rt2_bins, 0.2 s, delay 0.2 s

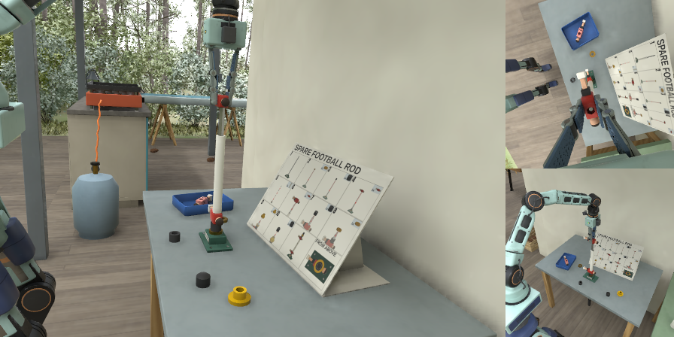R 592 -133 399, 0 0 -100, 100 -4 0, 24. Base. Camera 312 -1081 453, 36 90 -23, 93 -35 7

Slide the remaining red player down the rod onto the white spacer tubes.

0 128 128 121 128 128 128 232 128 128 128
